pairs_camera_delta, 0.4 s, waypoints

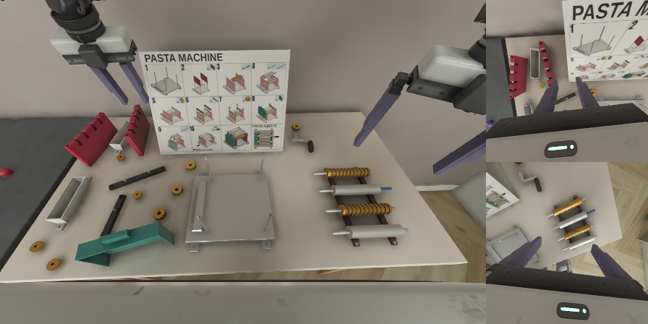R 300 -19 335, 0 60 80, 87 40 -30, 128. L -302 -177 482, -3 43 90, 99 -10 9, 45. Base. Head 0 53. Camera 494, 0 -60 -80

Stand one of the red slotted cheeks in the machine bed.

R: position x=+0 y=+0 z=+0 | L: position x=-81 y=+2 z=+85 rotation rx=+3.3 ry=-1.3 rz=-1.5 | base forward=+0 left=+0 turn_left=+0.0 | head pan=-0.1 tilt=+0.0
